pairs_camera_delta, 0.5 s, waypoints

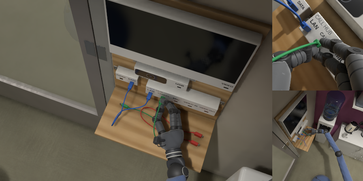R 106 54 1349, -17 -93 31, 66 -34 -67, 0, tips 0 -9 175, 15 13 178, -15 -1 176. Base. Camera 1398, 1 -43 -90

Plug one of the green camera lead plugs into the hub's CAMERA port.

position x=+0 y=+1 z=+0 rotation rx=+0.0 ry=-0.1 rz=-0.1 grip=+18 thumb thumb_x=+0 thumb_y=-14 thumb_z=+2 index index_x=+0 index_y=+8 index_z=+0 middle middle_x=+0 middle_y=+20 middle_z=+2 | base forward=+0 left=+0 turn_left=+0.0
